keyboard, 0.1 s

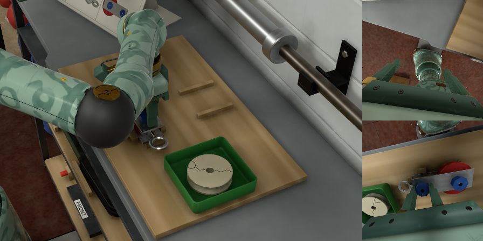R -57 840 948, 3 100 1, -49 1 87, 31. L -378 708 1253, 0 100 0, 50 0 -86, 110. Camera 909, 1 67 74, 100 -2 0

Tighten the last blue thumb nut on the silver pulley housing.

R> a1 e13 x31
